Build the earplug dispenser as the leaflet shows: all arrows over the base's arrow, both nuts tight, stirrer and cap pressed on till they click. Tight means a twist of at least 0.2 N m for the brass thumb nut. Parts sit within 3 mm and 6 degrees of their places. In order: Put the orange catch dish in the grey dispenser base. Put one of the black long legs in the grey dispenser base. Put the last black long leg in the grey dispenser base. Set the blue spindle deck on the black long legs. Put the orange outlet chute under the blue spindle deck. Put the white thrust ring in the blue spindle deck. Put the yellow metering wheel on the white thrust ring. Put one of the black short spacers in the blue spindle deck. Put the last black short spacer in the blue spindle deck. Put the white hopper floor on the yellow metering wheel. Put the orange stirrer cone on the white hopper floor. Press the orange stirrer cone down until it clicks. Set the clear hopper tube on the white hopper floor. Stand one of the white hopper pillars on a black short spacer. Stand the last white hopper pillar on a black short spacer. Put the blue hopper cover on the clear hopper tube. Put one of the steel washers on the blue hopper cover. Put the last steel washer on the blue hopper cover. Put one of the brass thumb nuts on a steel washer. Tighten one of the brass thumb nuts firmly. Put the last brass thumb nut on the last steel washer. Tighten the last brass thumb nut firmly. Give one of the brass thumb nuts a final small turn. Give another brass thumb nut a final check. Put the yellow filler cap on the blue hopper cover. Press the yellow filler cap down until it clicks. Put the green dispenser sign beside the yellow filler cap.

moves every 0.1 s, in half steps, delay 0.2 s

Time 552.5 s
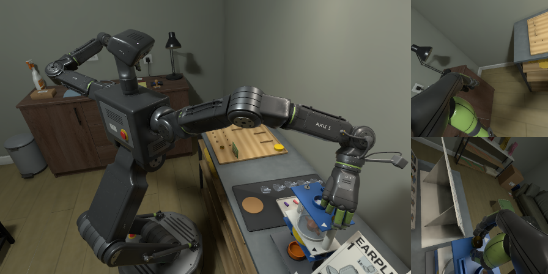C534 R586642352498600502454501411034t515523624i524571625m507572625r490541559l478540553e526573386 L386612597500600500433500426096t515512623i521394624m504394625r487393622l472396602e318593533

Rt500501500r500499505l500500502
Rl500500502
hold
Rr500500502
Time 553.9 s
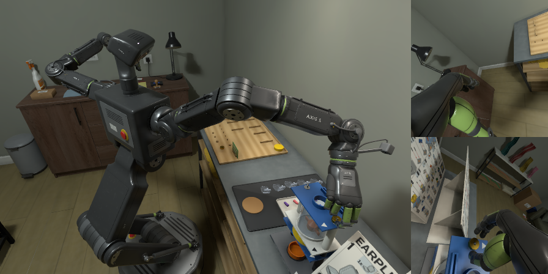C534 R586636351498600502507502400033t515523624i524571625m507571625r490540566l479539559e515564383 L386612597500600500433500426096t515512623i521394624m504394625r487393622l472396602e318593533

R500494500502402498500e419502445
R500498500502402498500
R500500500502408498500
R500498500500444498500
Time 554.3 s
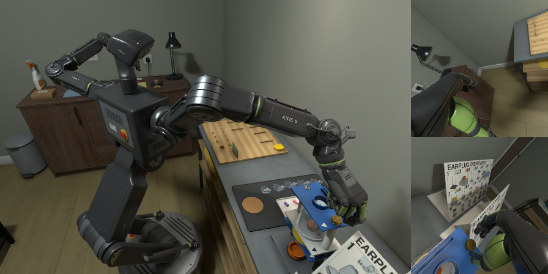C534 R586635351498600502565503424033t515523624i524571625m507571625r490540566l479539559e497564371 L386612597500600500433500426096t515512623i521394624m504394625r487393622l472396602e318593533

R502498502498480498500
hold
hold
hold
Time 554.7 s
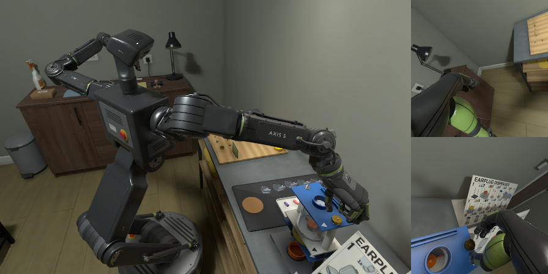C534 R586635351498600501583502444033t515523624i524571625m507571625r490540566l479539559e492568366 L386612597500600500433500426096t515512623i521394624m504394625r487393622l472396602e319593533

hold
R498500500
hold
hold
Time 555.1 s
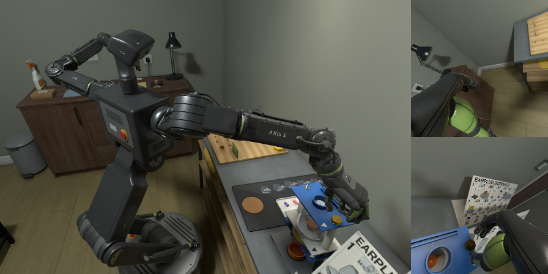C534 R586635351498600501582502444033t515523624i524571625m507571625r490540566l479539559e492568366 L386612597500600500433500426096t515512623i521394624m504394625r487393622l472396602e318593533

R500498502500500502500
hold
hold
R502484502t500497500i500503500m500502500
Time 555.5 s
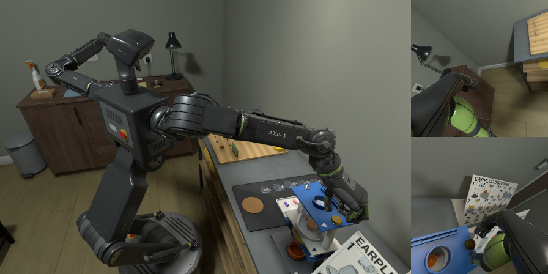C534 R586635351497600502582503444033t515523624i524571625m507571625r490540566l479539559e492568366 L386612597500600500433500426096t515512623i521394624m504394625r487393622l472396602e318593533

R500468504
R497454512500496500500t500498500i500502500
R492450527500492500500
R487464553500482500500
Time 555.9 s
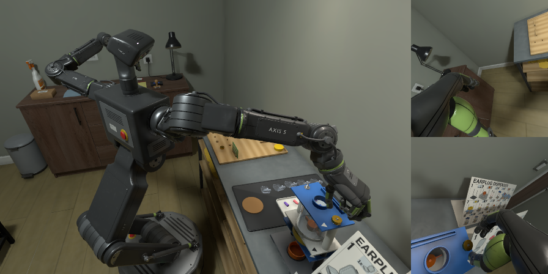C534 R585628353498600502584503445038t515520624i524573625m507573625r490540566l479539559e491567366 L386612597500600500433500426096t515512623i521394624m504394625r487393622l472396602e318593533

R481490580500474500500e470510485
R477516595500470500500e475540466
R477530601500468500500e482558460
R479536600502466500500e491544473
